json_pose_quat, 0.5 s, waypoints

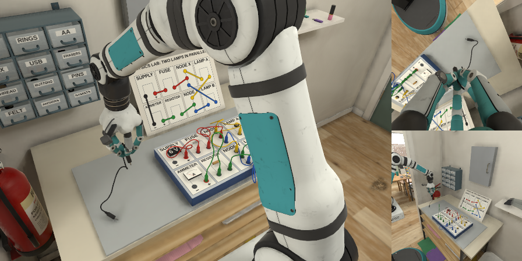R 562 111 262, 0 1 -100, 100 -2 0, 2, tips 0 -7 146, 12 -4 149, 7 8 148, -5 8 147, -12 -3 148. Base. Camera -35 255 811, 66 -41 -63, -52 -85 1
{"arm": {"position": [0.562, 0.111, 0.262], "rotation": [0.003, -0.715, -0.699, 0.000], "gripper": 0.002, "thumb": [0.000, -0.007, 0.146], "index": [0.012, -0.004, 0.149], "middle": [0.007, 0.008, 0.148], "ring": [-0.005, 0.008, 0.147], "little": [-0.012, -0.003, 0.148]}, "base": [0.000, 0.000, 0.000]}

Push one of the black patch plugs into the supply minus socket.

{"arm": {"position": [0.601, 0.021, 0.219], "rotation": [0.000, -0.561, -0.828, -0.002], "gripper": 0.000, "thumb": [0.000, -0.006, 0.146], "index": [0.006, -0.001, 0.145], "middle": [0.004, 0.004, 0.145], "ring": [-0.004, 0.005, 0.146], "little": [-0.006, -0.002, 0.145]}}
